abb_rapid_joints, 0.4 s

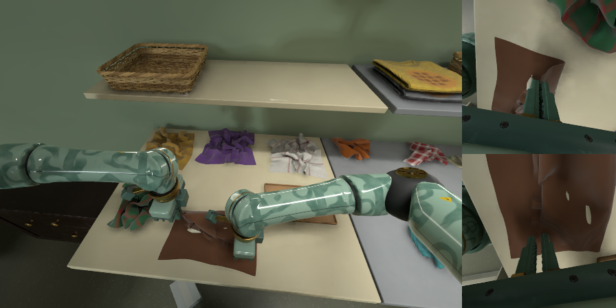R joints 73 14 -104 110 91 -96 39, 309 -8 854, 0 0 -100, 100 2 0, 9. L joints 80 49 -99 124 98 -94 17, 359 186 910, 1 -1 -100, 100 0 1, 3. Torso joints 368. Base. Head 6 46. Camera 136 8 1406, 69 7 -72, 10 -100 0
T_ROB_R: MoveAbsJ [73.4,14.1,-104.2,110.3,91.5,-95.9,39.4], vmax, fine, tool0;
T_ROB_R: g_MoveTo 9.2;
T_ROB_L: MoveAbsJ [80.3,48.5,-99.1,124.1,97.6,-94.0,16.8], vmax, fine, tool0;
T_ROB_L: g_MoveTo 3.3;
Set_torso [368.1];
Set_base [0.0,0.0,0.0];
Set_head [5.6,45.8];

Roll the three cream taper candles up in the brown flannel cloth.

T_ROB_R: MoveAbsJ [74.8,13.8,-103.3,111.1,93.7,-97.1,40.2], vmax, fine, tool0;
T_ROB_R: g_MoveTo 11.7;
T_ROB_L: MoveAbsJ [76.8,49.1,-100.8,126.5,91.9,-92.5,19.1], vmax, fine, tool0;
T_ROB_L: g_MoveTo 6.1;
